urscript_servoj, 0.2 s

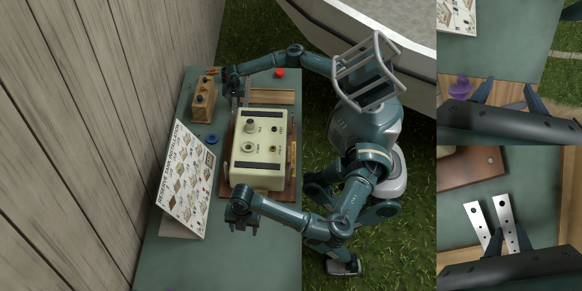R joints 80 43 -94 57 -90 77 -75, 576 -371 25, 0 0 -100, 100 0 0, 27. L joints 122 68 -105 80 -81 107 -84, 450 469 292, 0 0 -100, -99 10 0, 64. Torso joints 307. Base. Camera 354 1143 1593, 14 -61 -78, -99 -12 -8
servoj([1.4023, 0.7433, -1.6443, 0.9896, -1.5731, 1.3464, -1.3157]) # right
rq_move(192) # right
servoj([2.1306, 1.1844, -1.8254, 1.3997, -1.4142, 1.8697, -1.4607]) # left
rq_move(108) # left
set_torso([0.307])
set_base([0.000, 0.000, 0.0000])

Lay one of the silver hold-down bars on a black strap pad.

servoj([1.4191, 0.7555, -1.6428, 1.0234, -1.5754, 1.3632, -1.2682]) # right
rq_move(253) # right
servoj([2.1312, 1.1862, -1.8252, 1.4011, -1.4144, 1.8699, -1.4609]) # left
